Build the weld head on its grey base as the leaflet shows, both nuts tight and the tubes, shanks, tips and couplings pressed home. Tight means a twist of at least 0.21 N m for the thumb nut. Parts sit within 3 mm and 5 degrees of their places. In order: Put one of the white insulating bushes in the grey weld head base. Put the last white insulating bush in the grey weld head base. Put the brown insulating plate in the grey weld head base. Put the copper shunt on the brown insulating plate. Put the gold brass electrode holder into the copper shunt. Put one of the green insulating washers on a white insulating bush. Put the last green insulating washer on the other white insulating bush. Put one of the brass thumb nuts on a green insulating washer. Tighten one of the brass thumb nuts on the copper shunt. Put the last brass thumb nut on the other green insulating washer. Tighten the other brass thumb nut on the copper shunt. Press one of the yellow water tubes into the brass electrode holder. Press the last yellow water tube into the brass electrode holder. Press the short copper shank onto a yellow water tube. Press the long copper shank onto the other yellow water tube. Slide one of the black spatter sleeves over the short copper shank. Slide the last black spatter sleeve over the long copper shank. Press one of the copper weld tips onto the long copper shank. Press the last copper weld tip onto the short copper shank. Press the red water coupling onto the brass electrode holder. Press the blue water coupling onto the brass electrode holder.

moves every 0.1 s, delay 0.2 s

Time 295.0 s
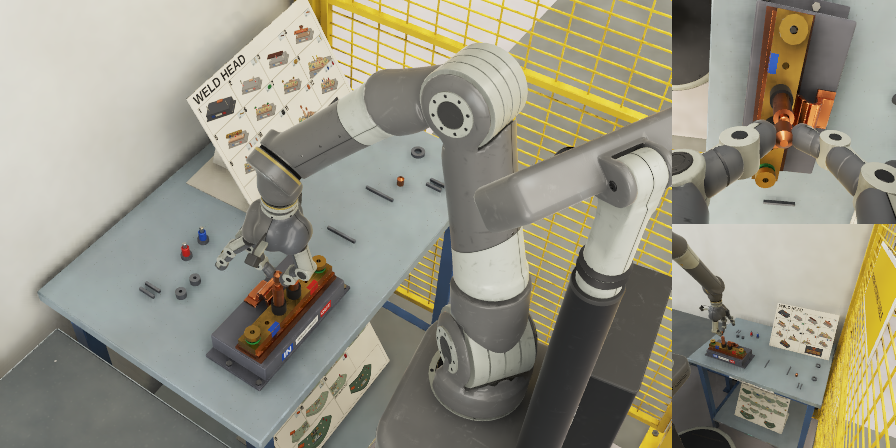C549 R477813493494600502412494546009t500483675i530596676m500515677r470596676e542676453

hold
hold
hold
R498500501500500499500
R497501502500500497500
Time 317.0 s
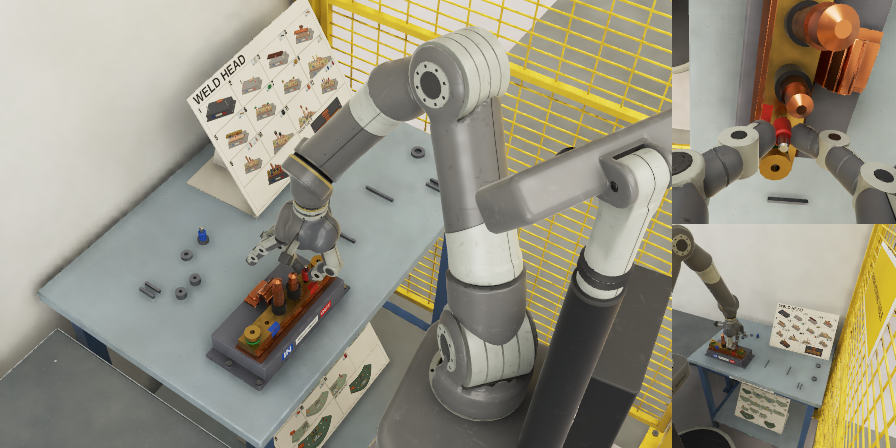C549 R488830509495600504412494546009t500482675i530598676m500514677r470603673e539683471

R500505500
R500505500
R500505500
R500506500
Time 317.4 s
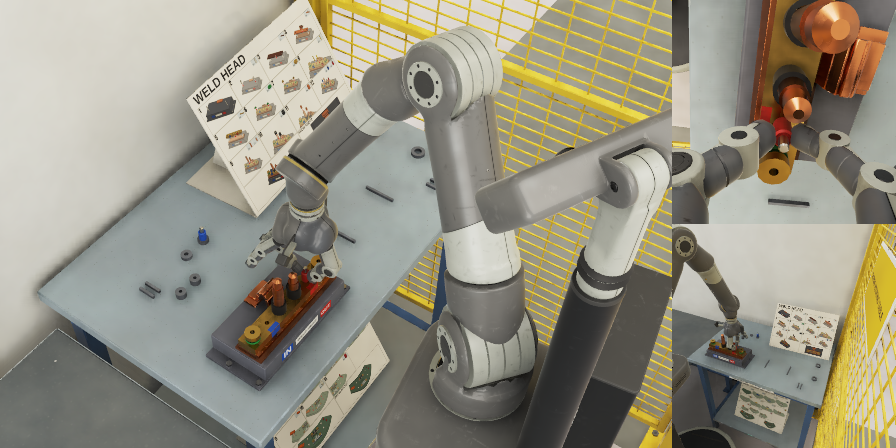C549 R488832509496600503412495546009t500482675i530598676m500514677r470603673e538684473

R500508500
R500509500
R501510500
R501510500
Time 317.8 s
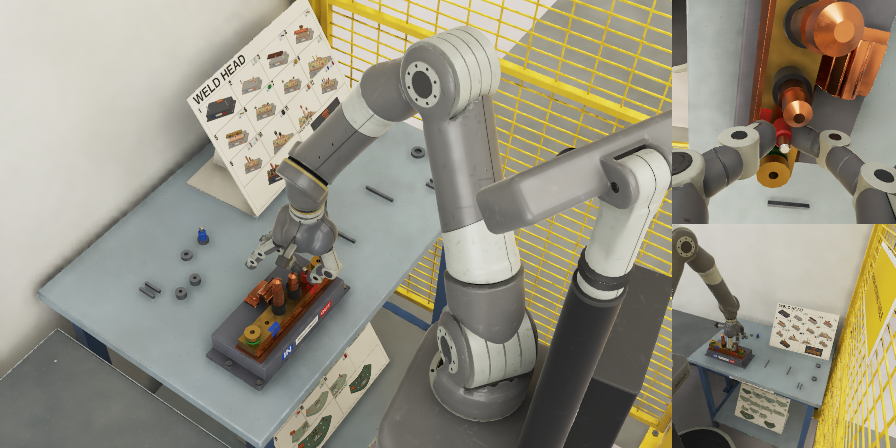C549 R488833509496600504411495546009t500483674i530598676m500514677r470603673e537684473

hold
R500505500
R500503500
R500501500
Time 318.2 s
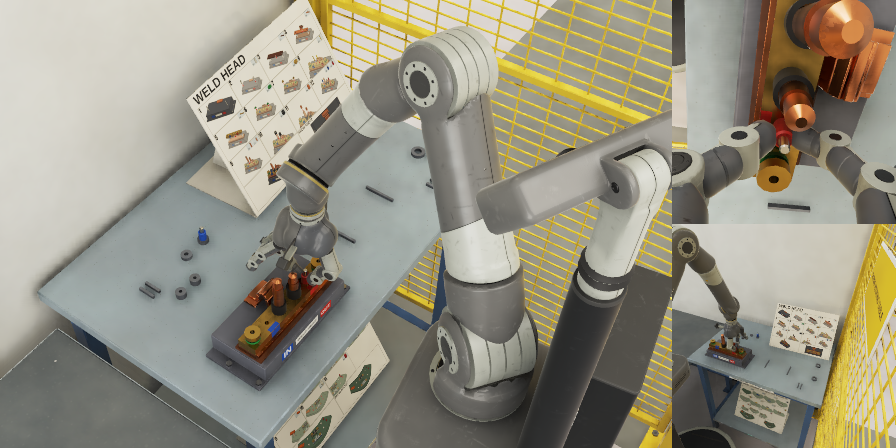C549 R488834509496600504411495546009t500483674i530598676m500514677r470603673e537684474

R500499500e504500502
R500498500
hold
hold
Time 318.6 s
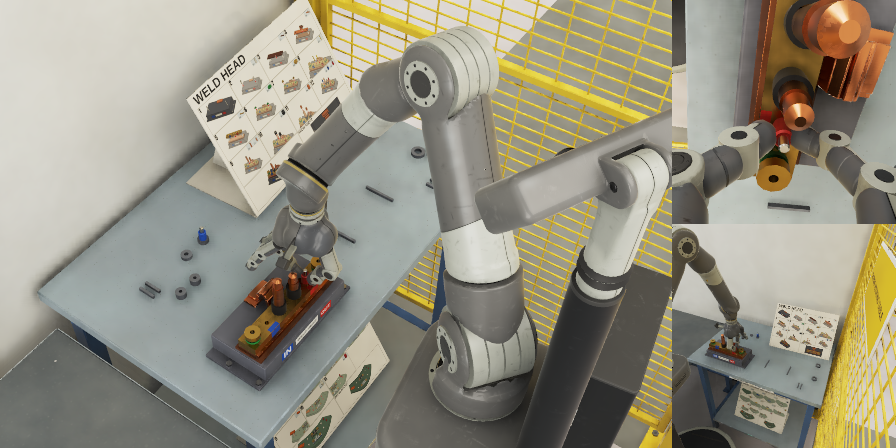C549 R488834509496600504412495546009t500482675i530598676m500514677r470603673e538685474

Rt500512495m500480491r500503498
R500499500t500501500m500498500r500501500
Rt500499500m500501500
R500499500t500498500m500502500
R500498500t500497499m500503499
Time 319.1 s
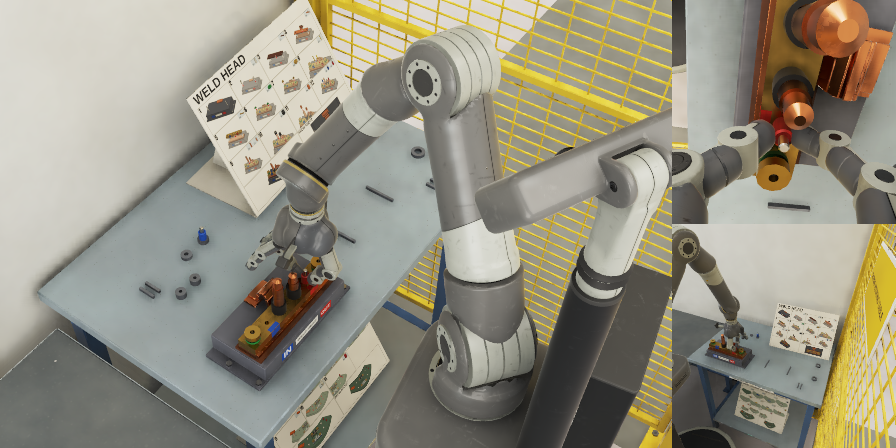C549 R488833509496600504412495546012t500481675i530598676m500516678r470603673e538684474

R500497500t500493500i500506497m500508500r500505497
R500493500t500491500i500515491m500509500r500513491
R500487500t500494501i500519487r500511492
R498478502i500517488m500503500
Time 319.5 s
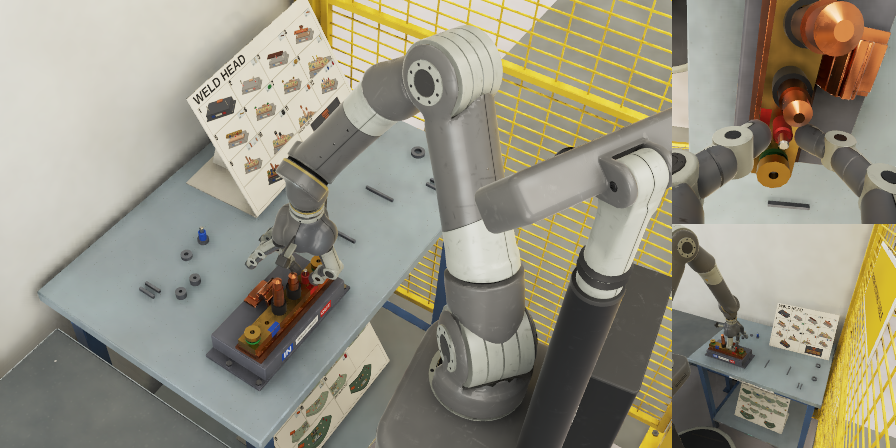C549 R488831509496600504412495546027t500474675i530606671m500524678r470611668e539684473

R494472504i500513490r500511491
R481476514i500509493r500512490
R468483524r500510491
R461491530499500501500i500503497r500509492
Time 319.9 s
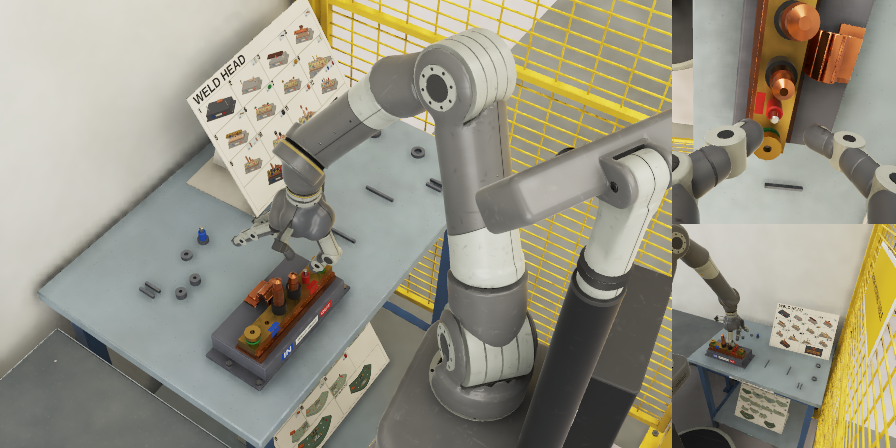C549 R484821512496600504412494546031t500472676i530622660m500525678r470617664e541681468

R460496530r500505496
R461499529
R461502530r500505496
R460506530501500501500r500502498
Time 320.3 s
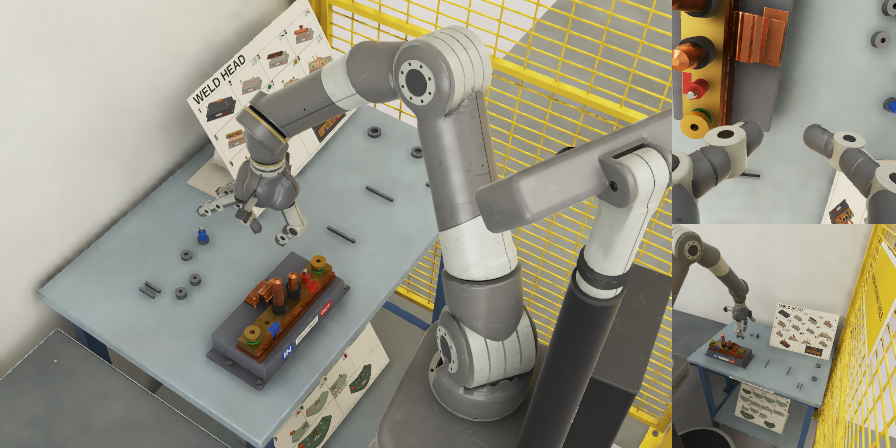C549 R466818526495600503412495546031t500472676i530624657m500525678r470622659e533689479

R461509529e478527525
R462512528r500501499
R463516528r500503497
R465523526501500502500
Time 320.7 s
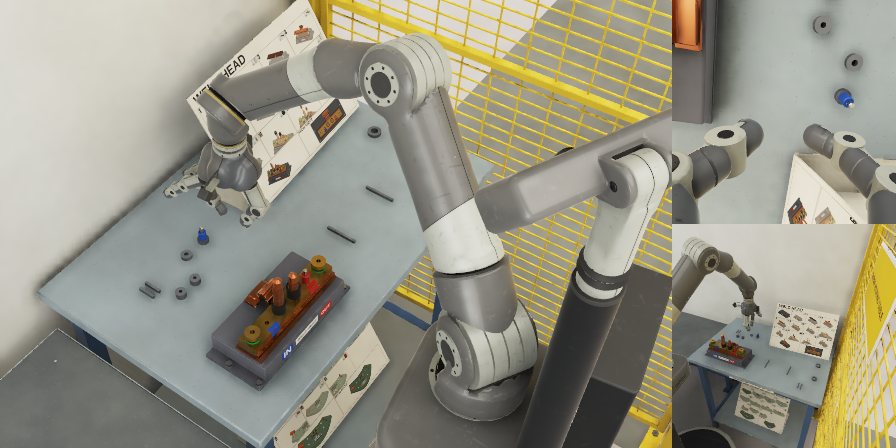C549 R449822539495600503412495546031t500472676i530624657m500525678r470622659e522701491

R468527523
R477529518
R485529512
R492524506
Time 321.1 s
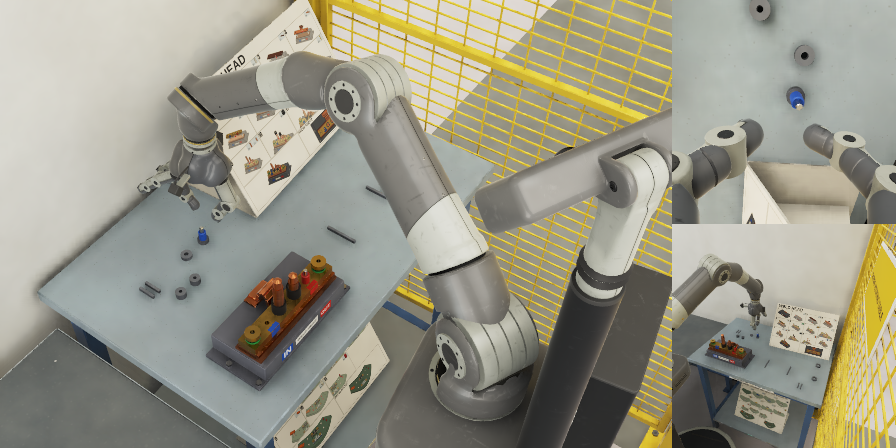C549 R434835550494600502412494547031t500472676i530624657m500525678r470622659e511717498

R498516502
R500508500
hold
hold
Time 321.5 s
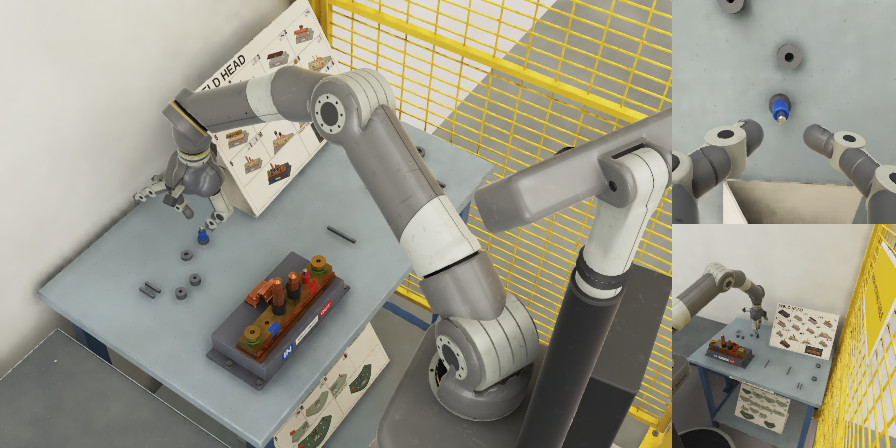C549 R433841551494600503412493546031t500472676i530624657m500525678r470622659e508723500

hold
R501503500
R501508500
R501513500
R500515500
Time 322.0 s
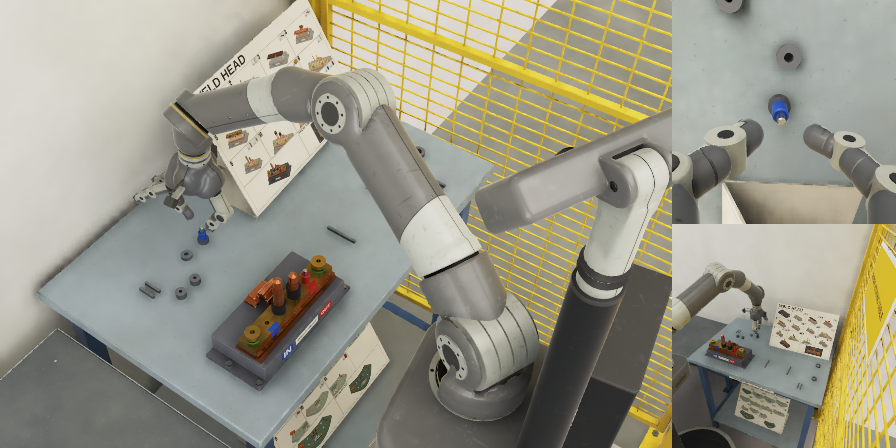C549 R433842551493600503412493546031t500472676i530624657m500525678r470622659e508723501

R500516500
R500515500
R500511500
R500506500
